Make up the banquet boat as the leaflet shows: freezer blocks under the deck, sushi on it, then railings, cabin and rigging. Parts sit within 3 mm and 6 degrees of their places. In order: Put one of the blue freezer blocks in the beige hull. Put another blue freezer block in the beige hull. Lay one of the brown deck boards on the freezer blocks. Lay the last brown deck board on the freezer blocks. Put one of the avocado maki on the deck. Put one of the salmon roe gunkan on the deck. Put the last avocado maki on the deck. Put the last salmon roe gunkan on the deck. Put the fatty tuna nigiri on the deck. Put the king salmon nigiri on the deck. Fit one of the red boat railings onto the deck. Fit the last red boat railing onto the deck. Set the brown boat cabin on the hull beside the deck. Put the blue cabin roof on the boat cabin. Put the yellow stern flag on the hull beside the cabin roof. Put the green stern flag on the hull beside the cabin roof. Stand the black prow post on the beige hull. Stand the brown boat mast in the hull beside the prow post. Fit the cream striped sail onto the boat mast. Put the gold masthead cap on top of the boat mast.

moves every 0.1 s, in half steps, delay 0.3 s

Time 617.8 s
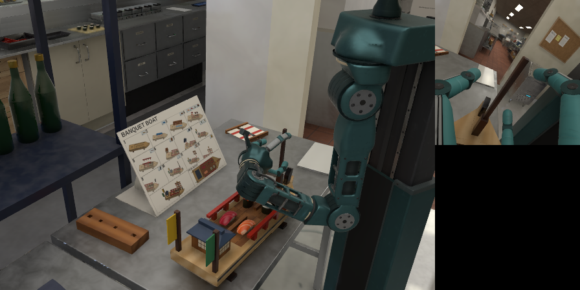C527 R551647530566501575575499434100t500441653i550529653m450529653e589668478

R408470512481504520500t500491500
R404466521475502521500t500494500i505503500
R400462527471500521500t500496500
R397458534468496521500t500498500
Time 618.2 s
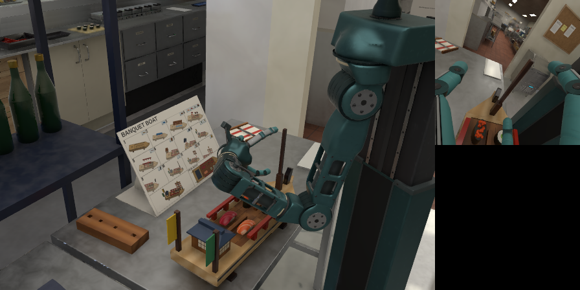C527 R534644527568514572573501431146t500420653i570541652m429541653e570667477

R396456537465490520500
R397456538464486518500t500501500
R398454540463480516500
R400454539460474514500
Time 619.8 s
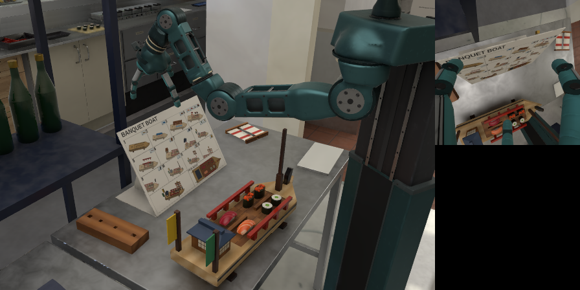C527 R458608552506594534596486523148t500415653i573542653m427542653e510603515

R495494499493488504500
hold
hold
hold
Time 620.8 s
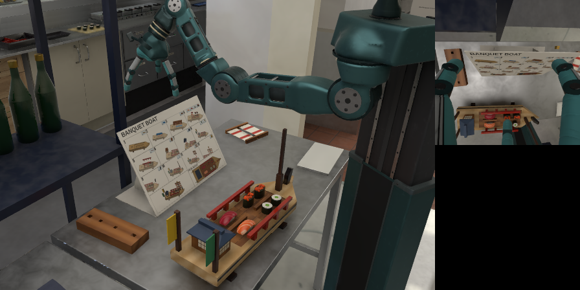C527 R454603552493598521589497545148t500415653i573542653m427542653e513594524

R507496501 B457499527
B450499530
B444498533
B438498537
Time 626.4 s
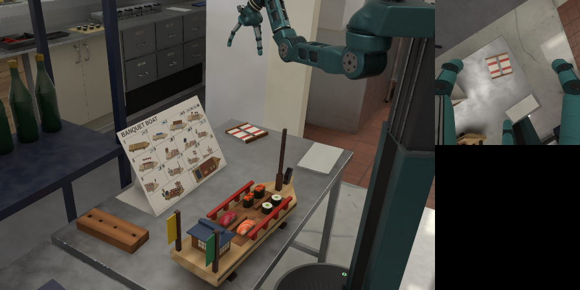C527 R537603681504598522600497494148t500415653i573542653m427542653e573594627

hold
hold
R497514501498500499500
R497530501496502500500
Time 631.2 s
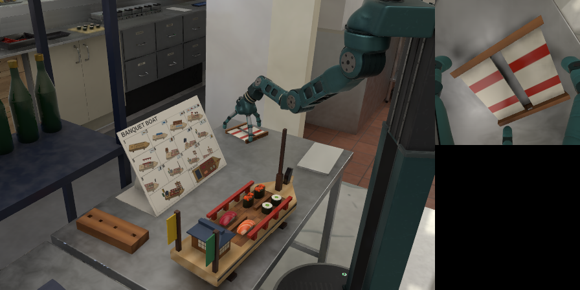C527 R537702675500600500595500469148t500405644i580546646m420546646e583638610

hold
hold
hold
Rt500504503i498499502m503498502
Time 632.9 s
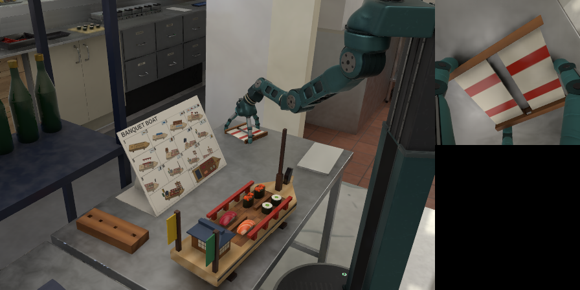C527 R537703675500600500595500469148t500410649i574543651m423544650e583638610

R498492499500498500500
R495480497501494498500
R487466495507488495500
R475450488515476490500
R465438480522462485500
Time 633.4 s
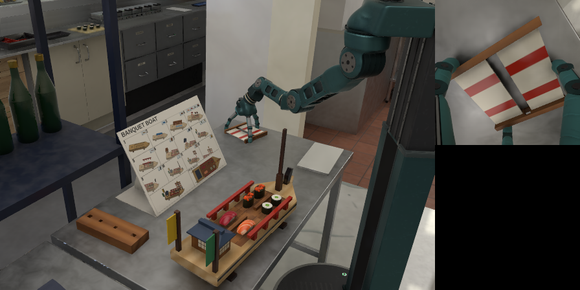C527 R537702675500600500595500470148t500411650i572541652m424544650e583638610

R459430474529456482500
R454428471532454481500
R453426469533452482500
R453424469535450483500
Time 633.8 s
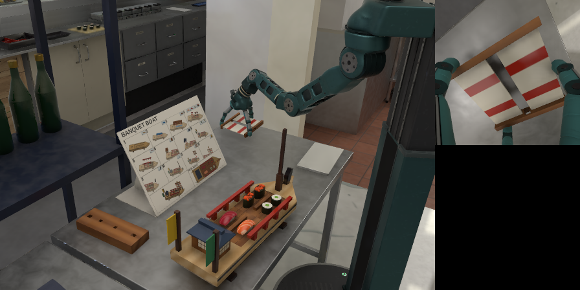C527 R531691672507599515599494491148t500411650i572541652m424544650e580640607

R452424468537450484500
R450426467537450484500
R448426466538448485500
R445426466540446486500
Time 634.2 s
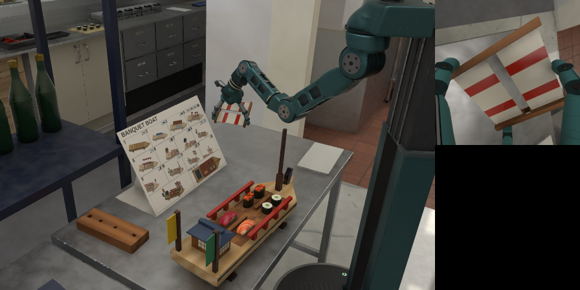C527 R521674666508590543595480524148t500411650i572541652m424544650e573642599

R448428466541446484500
R450430467542446483500
R450434467542448483500
R453438466543448481500m514491505
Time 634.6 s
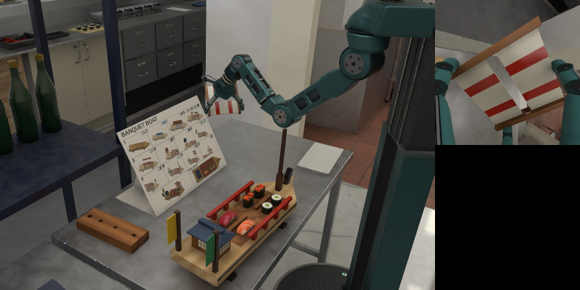C527 R509657660494572569576459550148t500411650i572541652m424544650e568644592

R455442465547448478500m514490505
R459446467546448476500m514490505
R465452468542454478500m513490505
R472460472536462481500m513490505
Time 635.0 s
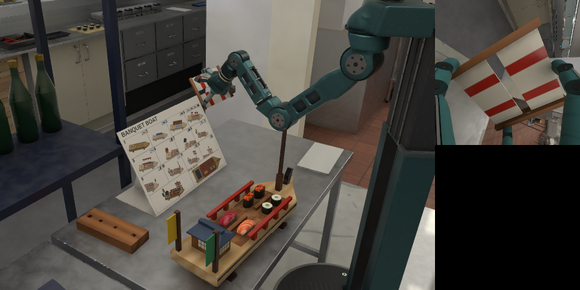C527 R498642653472549582546432556148t500411650i571541652m424544650e564644587

R481474480525474484500m513490505
R489484487515486490500m513490505
R494492494508494498500m513490505
R498496499503498499500m513490505
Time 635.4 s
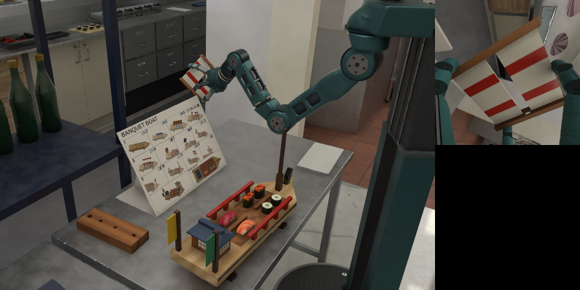C527 R490632646451531582517412543148t500411650i571541652m424544650e562645582

Rm513490505
R500500500i489493504m513490505
Ri489493504m512490505
Rt499510503m512490505
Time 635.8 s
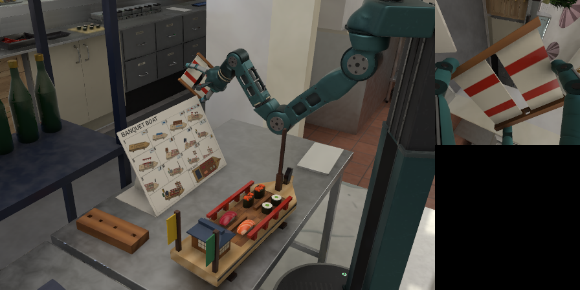C527 R489630645448528581513409539148t500411650i571541652m424544650e561645581

R501500498t499510503i489493503m512489505
Rt499511503i489493503m512489505
Rt499511504i490493503m512489505
Rt499511504i493495502m512489505
Rt499511504i496496502m513488505
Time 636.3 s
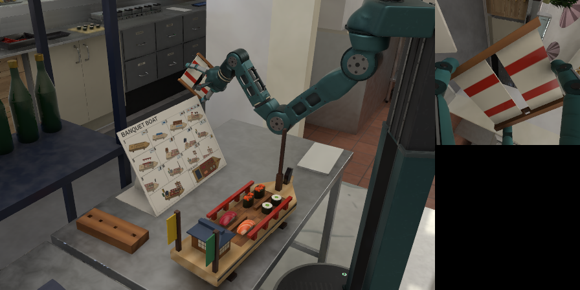C527 R489631645449528581513409539148t500411649i570541653m424544650e561645581

Rt499511504i496496502m512488505
R499496497503496499500t499511504i496496502m512488505
R495490493509490496500t499511504i495496502m512487505
R488482484519482488500t499511504i496496501m512487505
R481470473530470480500t499511504i496496501m512487505
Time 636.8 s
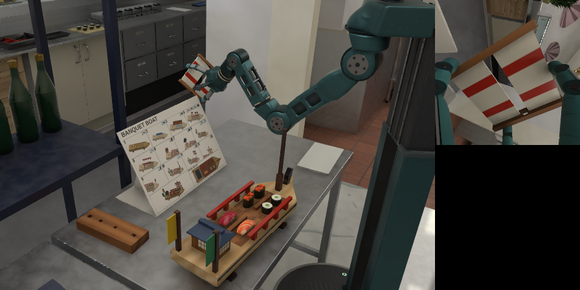C527 R489631645448528581512409539148t500411649i568539654m425543650e561645581

R477460464541462473500t498511504i497496501m512487505
R475456456548456468500t498511504i497496501m512486505
R473454450550454464500t498511504i497497501m512486505
R477456448551456463500t498511504i497497501m512486505
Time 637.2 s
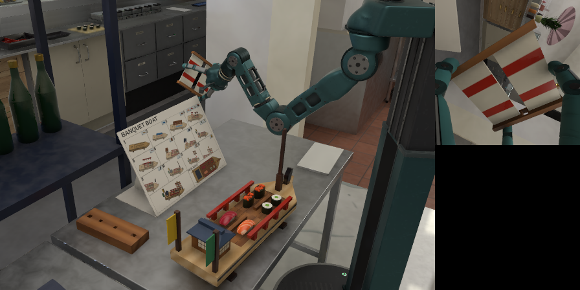C527 R486625640437521575496403524148t500411649i568539654m425543650e561645580

R479456444552456458500t498511504i498497501m511486505
R481456441553458456500t498511504i498497501m511486505
R482456439553460456500t498511504i498497501m511486505
R484456435551460455500t498511504i498497501m511486505
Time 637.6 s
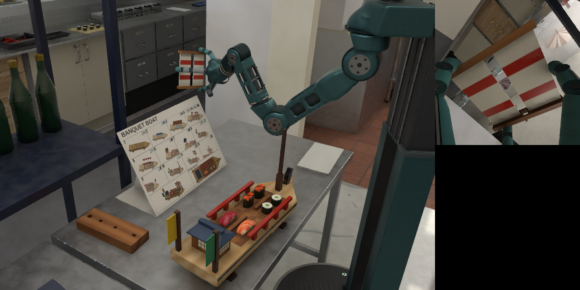C527 R480616629419515557468407480148t500411649i568539654m425543650e557644577

R489456431548462452500t498511504i498497501m511486505
R492458426549464450500t498511504i499497501m511486505
R496460419548464449500t498511504i499497501m511486505
R500460412546466448500t498511504i499497501m511486505
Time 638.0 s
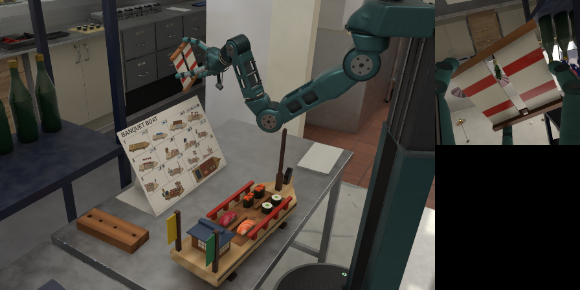C527 R476606615411526538454438437148t500411650i568539654m425543650e551639572

R504460404542468446500t498511504i499497501m511486505
R512462394542468443500t498511504i499496501m511486505
R520470385537470443500t498511503i499496500m511486505
R527476377533476447500t498511503i499496500m511486505
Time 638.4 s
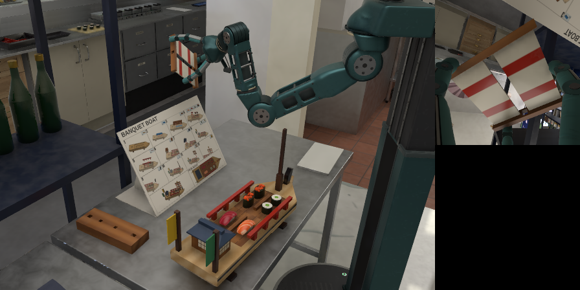C527 R476598596417549529459483410148t500411650i569540654m425543650e541630563

R532486371530478452500t498511504i500497500m511486505
R537496371527482460500t498511504i500497501m511486505
R542508374524484470500t497511504i500496501m511486505
R545520376521486480500t497512504i500496501m511486505
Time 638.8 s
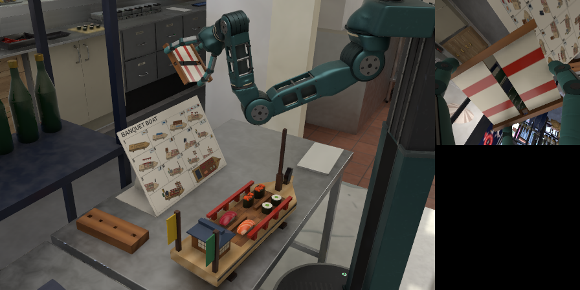C527 R481592571437571530479521404148t500411649i568540653m425543650e534618543

R544538382521488491500t497512504i500496500m511486505
R541556388523486504500t497512504i500496500m511486505
R539576400523480516500t497512504i500496500m511486505
R535598419522474526500t497512504i500496501m511486505
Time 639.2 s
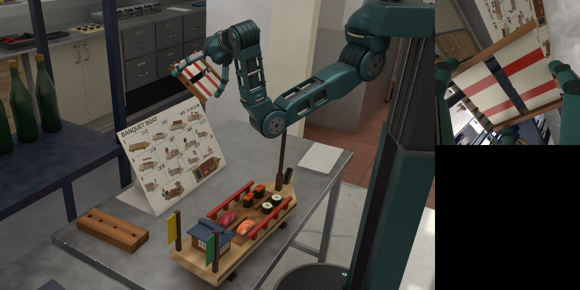C527 R491595543448577537496541409148t500411649i569540654m425543650e541618519

R530614439517466535500t497512504i500496501m511486505
R528624459510458538500t497512504i500496501m511486505
R527620474502454533500t497512504i500496501m511486505
R526612483495454525500t497512504i500496500m511486505
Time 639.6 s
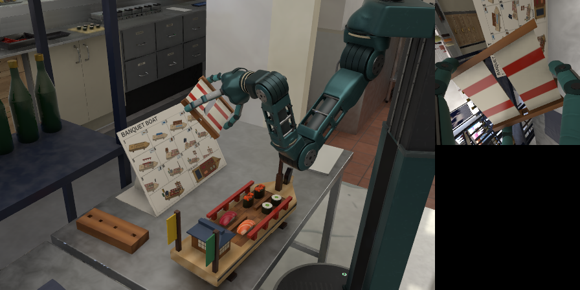C527 R499613523431561539504556418148t500411649i569540653m425543650e563639510

R523590488490462517500t497512504i500496500m511486505
R518560492490474510500t497512504i501496500m511486505
R510532494495486504500t497512504i501496501m511486505
R504514498t497512504i501496501m511486505
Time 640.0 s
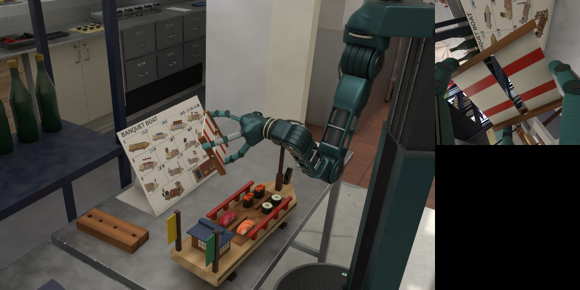C527 R504638516410542512517559421148t500411649i569540653m425543650e591663530

Rt498512504i500495501m511486505
R500500500498500499500t498512504i500495500m512486505
Rt498512504i501495500m512486505
Rt497512504i501496500m512486505
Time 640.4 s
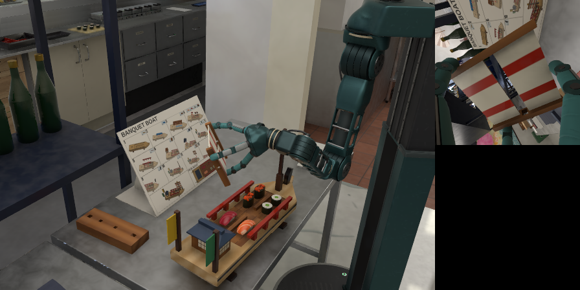C527 R506644515408539502522557421148t500411649i569540653m425543650e601667540

Rt497512504i501495500m511486505
Rt497512504i501495501m512486505
R500490500t497512504i501495501m512486505e500490500
R500474500t497512504i501495501m512486505e502474501
R500458500t497512504i501495500m512486505e500460500
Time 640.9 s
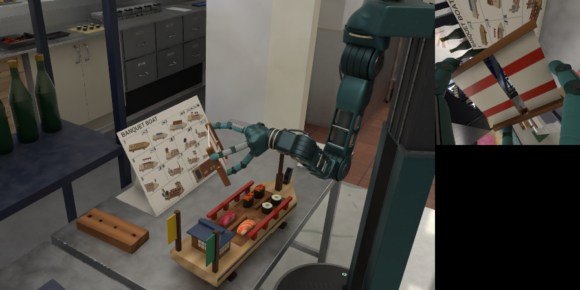C527 R506644515408540502523557421148t500411649i569540653m425543650e601667540

R502452501t497512504i501495500m512486505e498456499
R502450501t497512504i502495500m512486505e498458499
R500456500t497512504i502495500m512487505e500458500
R498470499t497512504i502495500m512487505e504460505
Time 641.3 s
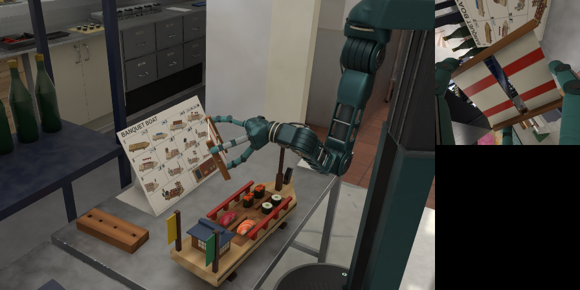C527 R506637515408540502523557421148t500411649i569540653m425543650e600662540

R500488500t497512504i501495500m512487505
Rt497512504i501495501m512487505
Rt497512504i502495501m512487505
Rt497512504i502495501m512487505
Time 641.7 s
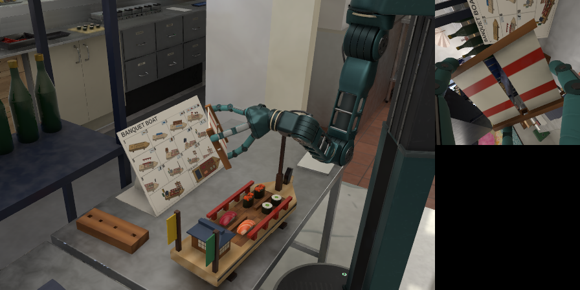C527 R506629515408540502523556421148t500411649i569540653m425543650e600652540

Rt497512504i502495500m512487505
R502498501502500501500t497512504i501494500m512487505
R508490502506500501500t497512504i501495500m512487505
R519480504513500501500t497512504i502495500m512487505
R535464506527500501500t497512504i502495500m512487505
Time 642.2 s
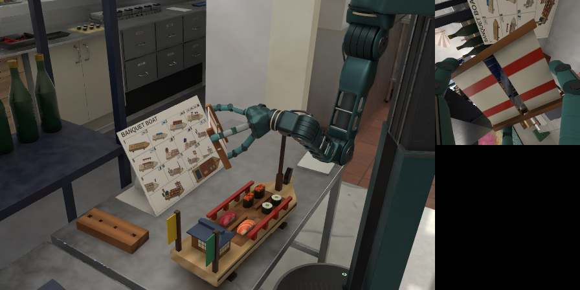C527 R506629515408540502523557421148t500411649i569540653m425543650e601652540

R552450509537500503500t497512504i502495500m512487505
R565442514545502502500t497512504i502495501m512487505
R572442518550504501500t497512504i502494501m512487505
R572448523551506499500t497512504i501494501m512487505
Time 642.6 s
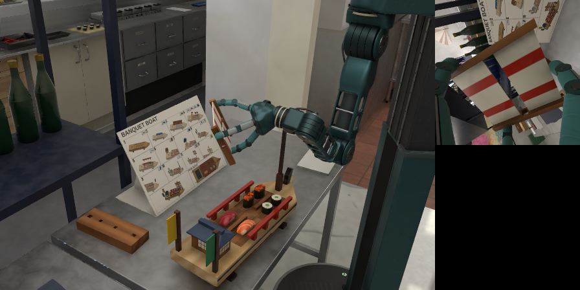C527 R510624516408539507522565428148t500411649i569540653m425543650e602652540

R568456525551508499500t497512504i501494500m512487505
R566466526552512498500t497512504i502494500m512487505
R566476526555514497500t497512504i502495500m512487505
R563486527556514495500t497512504i502495500m512487505
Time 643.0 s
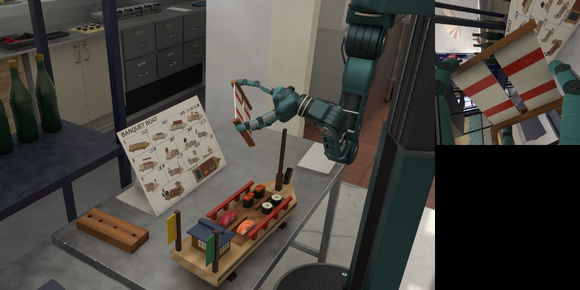C527 R525612520408533522521587455148t500411649i569540653m425543650e606653542

R560494528557514493500t497512504i502495500m512487505
R557502526555516492500t497512504i502495500m512487505
R552510525555516492500t497512504i502494501m512487505
R545518521552514493500t497512504i502494501m512487505
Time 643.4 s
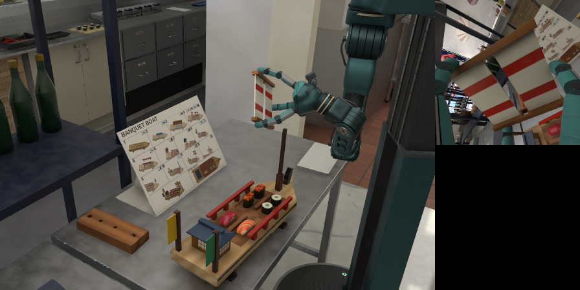C527 R540606526412522542521597491148t500411649i569540653m425543650e611653548

R539524520545512494500t497512504i501494501m512487505
R526524515531508495500t497512504i502494500m512487505
R512522507515504497500t497512504i502494500m512487505
R503516502t497512504i502495500m512487505
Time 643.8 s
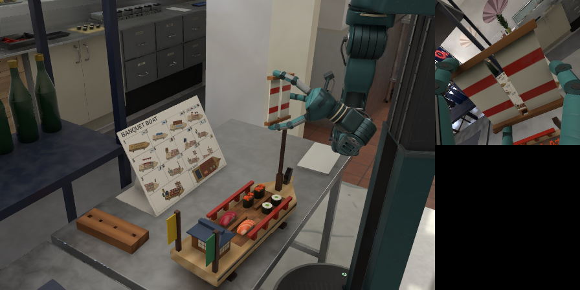C527 R551607532418506557527592528148t500411649i569540653m425543650e613653561

R500510500t497512504i502495500m512487505
Rt497512504i502494500m512487505
R500502500t497512504i502494500m512487505
Rt497512504i502494501m512487505
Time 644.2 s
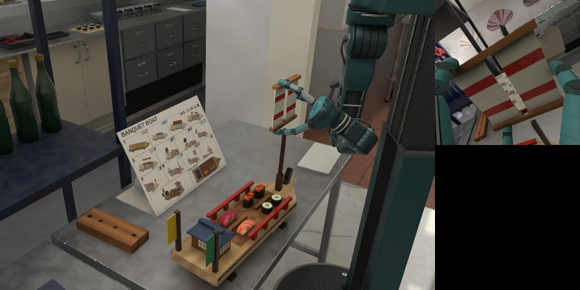C527 R555612534420499560530587540148t500411649i569540653m425543650e613652567

Rt497512504i502494501m511487505
Rt497512504i502494501m511487505
R503502499t497512504i502494500m512487505
R507506500t497512504i502494500m512487505
R511508501502500501500t497512504i502494500m512487505
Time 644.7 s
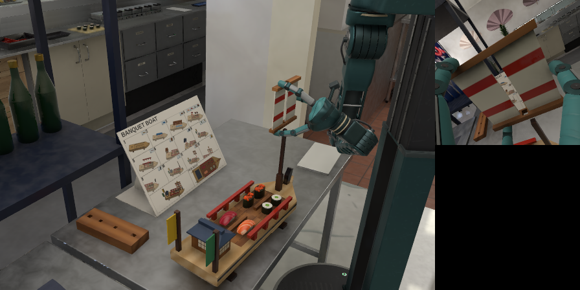C527 R555613534420500560530587540148t500411649i569540653m425543650e613652568

R508506502t497512504i502494500m512487505
R503508502t497512504i502494500m512487505
R502508501t497512504i502494500m512487505
R501508498t497512504i502494501m511487505
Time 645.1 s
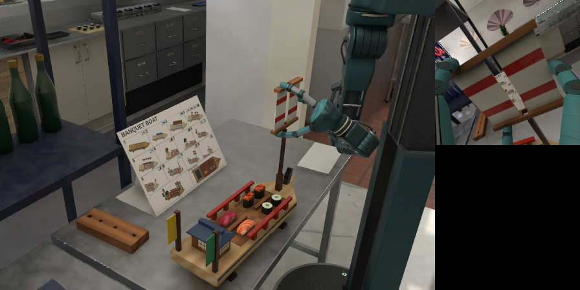C527 R557614534420499560529587541148t500411649i569540653m425543650e613652568

R501506498t497512504i502494501m511487505
R500506500t497512504i502494501m511487505
R500506500t497512504i502494500m512487505
R500506500t497512504i502494500m512487505
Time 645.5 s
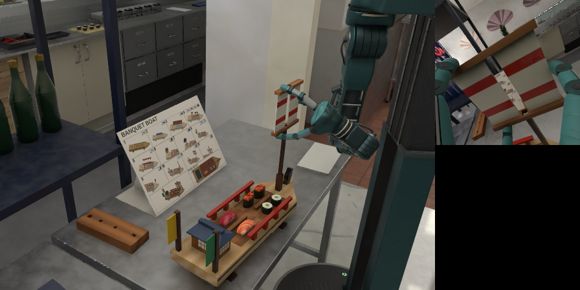C527 R557615534420499560529586541148t500411649i569540653m425543650e613651569

R500506500t497512504i502494500m512487505
Rt497512504i502494500m511487505
Rt497512504i502494501m511487505
R500500500t497512504i502494501m511487505
